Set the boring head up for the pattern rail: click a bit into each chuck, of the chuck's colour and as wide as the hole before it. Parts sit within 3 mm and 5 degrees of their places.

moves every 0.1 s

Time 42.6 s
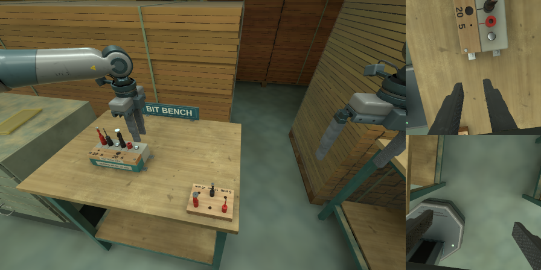C540 R594583324500600500598500482128e655536268 L442601370500600501518500598032e372529321

L559504461e529491521
L559504461e533489522
L559504461
L559503461
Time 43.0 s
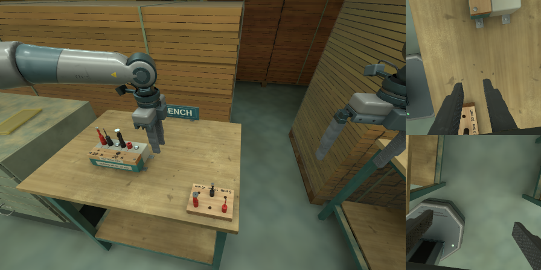C540 R594583324500600500598500482128e655536268 L464603356500600500518500598032e383525328

L558503461
L558503461
L558503461e553490523
L559503461e557489521
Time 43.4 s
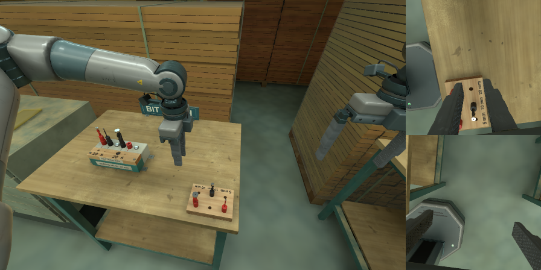C540 R594583324500600500598500482128e655536268 L484604343500600500518500598032e399522336

L558504461e561490519
L558505462e563493517
L557508462e565496515
L556512462
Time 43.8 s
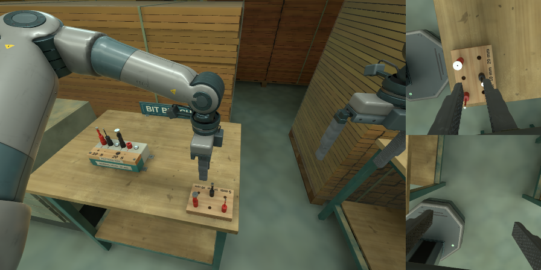C540 R594583324500600500598500482128e655536268 L504606330500600500518500598032e420518342

L551520465
L544526470
L529529480
L515528489
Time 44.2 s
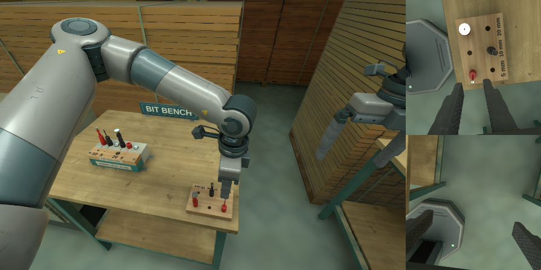C540 R594583324500600500598500482128e654536268 L517614322499600500518500598032e439521345

L505519495
hold
hold
hold
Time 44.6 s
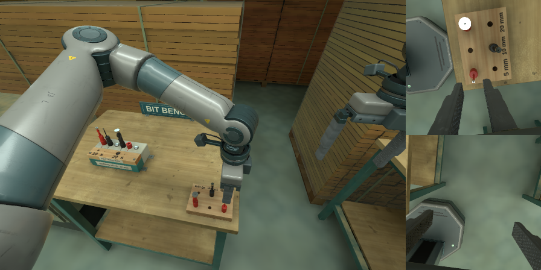C540 R594582324500600500598500482128e654536268 L519619321500600500518500598032e442525346

hold
hold
hold
L497500500
hold
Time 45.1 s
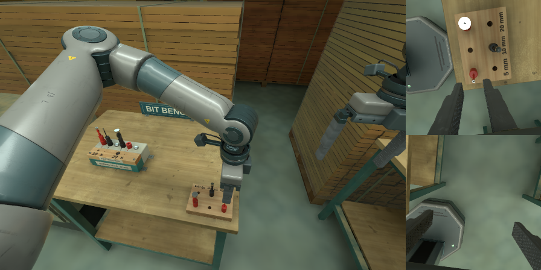C540 R594583324500600500598500482128e654536268 L519619321500600500518500598032e442525346

hold
hold
hold
L499507499
L499516499e503509503
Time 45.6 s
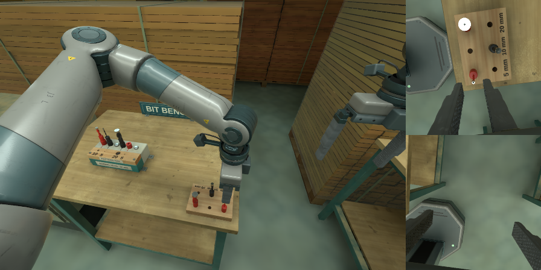C540 R594583324500600500598500482128e654536268 L518619321500600500518500598032e442525346

L499530499
L499539499
L499544499
L499543499
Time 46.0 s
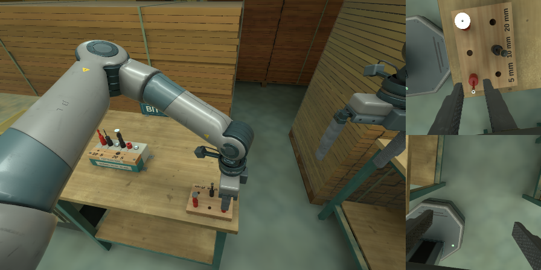C540 R594583324500600500598500482128e654536268 L518629321500600500518500598032e444533348

L499535499
L499525499
L499514499
hold
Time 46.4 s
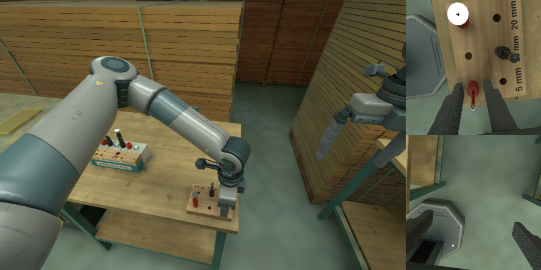C540 R594583324500600500598500482128e654536268 L518641321500600500518500598032e446541349

hold
L499500499501500500468
hold
hold
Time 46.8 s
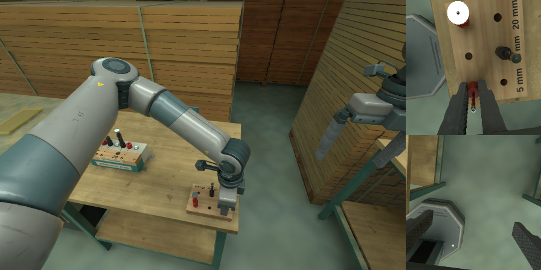C540 R594583324500600500598500482128e654536268 L519642321500600500518500598017e446541349

hold
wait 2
L499487499e497489499
L499473499e496478497
L499453500
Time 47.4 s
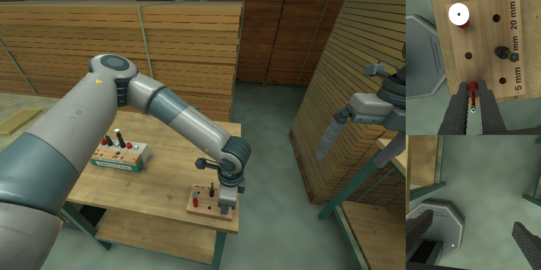C540 R594583324500600500598500482128e654536268 L518640321500600501518499598017e446538349

L498440500
L493435503
L485437508
L471447517e456471490
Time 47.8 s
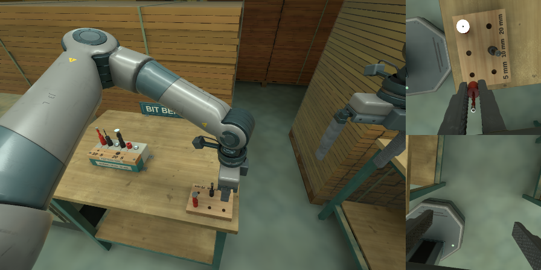C540 R594583324500600500598500482128e654536268 L517619322500600501518499598017e440524346

L458458526e444479489
L447471533e435490488
L442480536e433497486
L440487538
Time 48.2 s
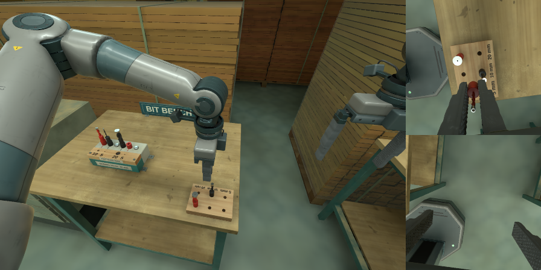C540 R594583324500600500598500482128e654536268 L502607332501600500518500598017e419519342

L440490538
L440493539
L439494539e444511480
L439494539e448510478
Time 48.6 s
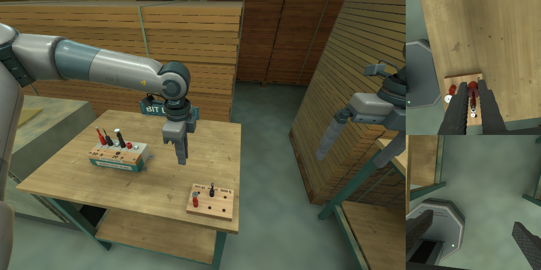C540 R594583324500600500598500482128e655536268 L484604344501600500518500598017e398522336

L439493539e453508477
L440493539
L440493539
L440493538500500501500
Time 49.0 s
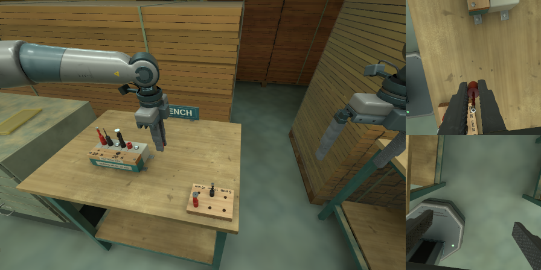C540 R594583324500600500598500482128e655536268 L461602359501600500518500598017e382525328

L440493538
L440493539e477508484
L440494539e480506485
L440495539
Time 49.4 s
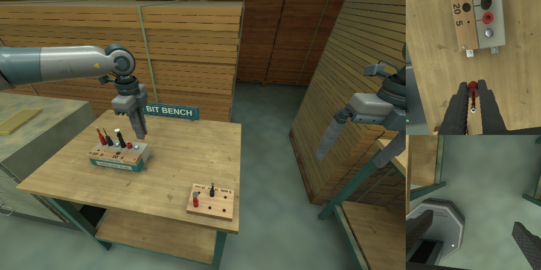C540 R594583324500600500598500482128e655536268 L441600373501600499518500598017e373529321

L441498538
L445505535
L451513531
L466524522
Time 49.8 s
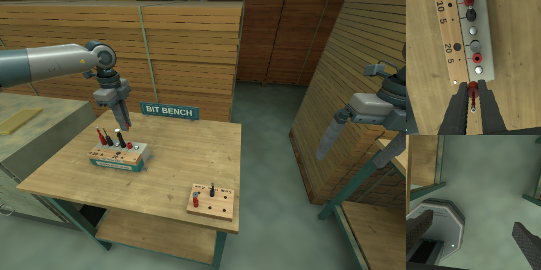C540 R594583324500600500598500482128e655536268 L424601384501600500518500598017e369533318

L481534512e500515504
L493536504e501513504
L499532500e502510504
L501520499
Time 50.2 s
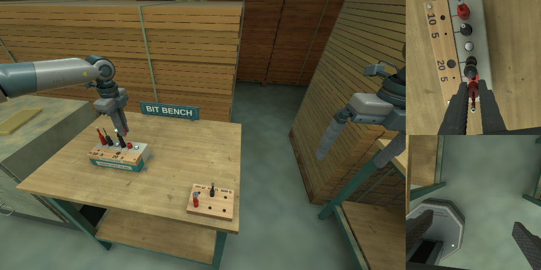C540 R594583324500600500598500482128e655536268 L417613389500600500518500598017e368537319

L501510499
hold
hold
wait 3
L501498498
